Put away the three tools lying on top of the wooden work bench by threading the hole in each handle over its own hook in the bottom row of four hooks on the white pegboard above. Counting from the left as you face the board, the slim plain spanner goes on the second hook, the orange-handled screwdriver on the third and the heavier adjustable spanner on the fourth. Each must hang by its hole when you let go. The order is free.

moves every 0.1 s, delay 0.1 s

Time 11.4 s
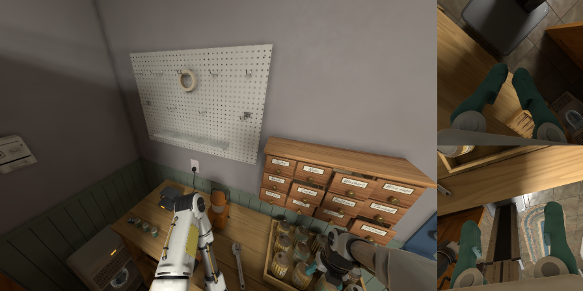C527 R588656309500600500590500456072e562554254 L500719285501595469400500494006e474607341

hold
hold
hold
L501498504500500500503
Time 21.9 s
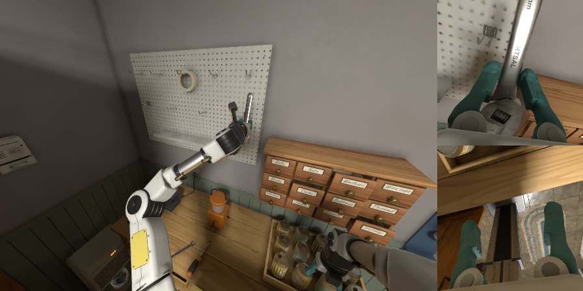C527 R587656309500600500590500456072e561554254 L529545394543500590590500457021e445590329

hold
hold
L500498499498500501500
L501497501495500502500
L502495502491500504500
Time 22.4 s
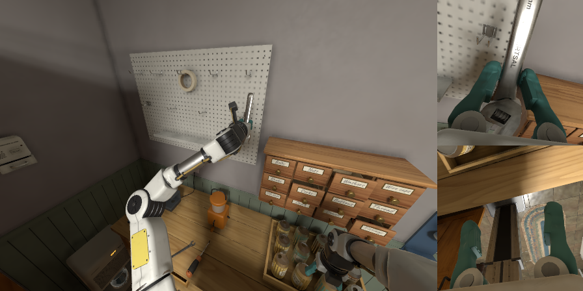C527 R587656309500600500590500456072e561554254 L529545394543502590590500457021e445590329

L502495503489500506500
L503494505486500507500
L504495507485500507500
L505495510484500507500
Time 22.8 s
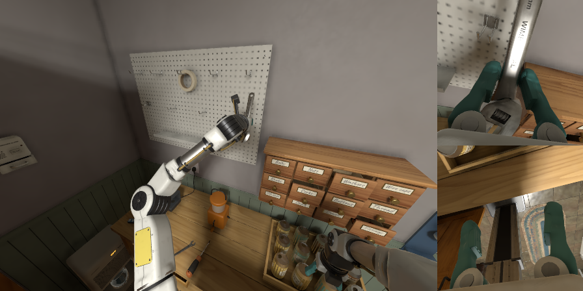C527 R587656309500600500590500456072e561554254 L530544397542522588590500457021e454582329

L506497512485500507500
L507498512487500506500
L506500511490499505500
L504500509493499503500
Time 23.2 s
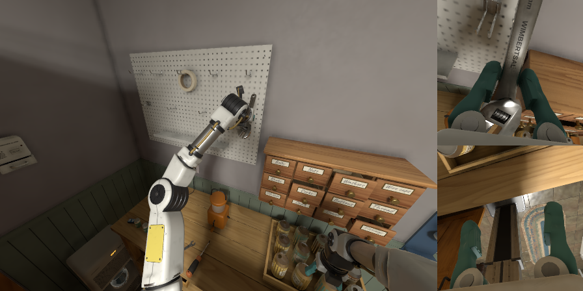C527 R587656309500600500590500456072e561554254 L532543402540542582590500457021e466577327

L503499506496499502500
L501499501498500501500
hold
hold
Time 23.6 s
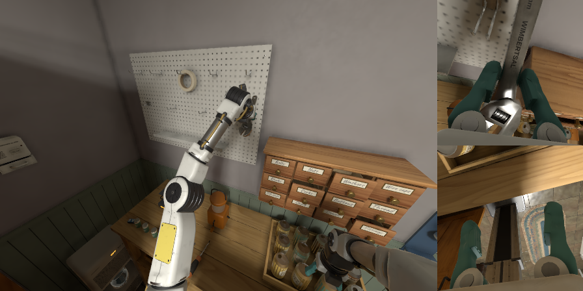C527 R587656309500600500590500456072e561554253 L534544405538550578590500457021e476575325

hold
hold
L498502498
L495505497499500501500
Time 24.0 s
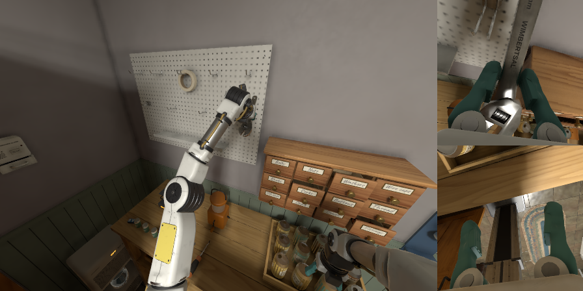C527 R587656309500600500590500456072e561554254 L534544405538550578590499457021e476575325

L491509497
L489512496498500501500
L487514496498500501500
L486515496498500501500
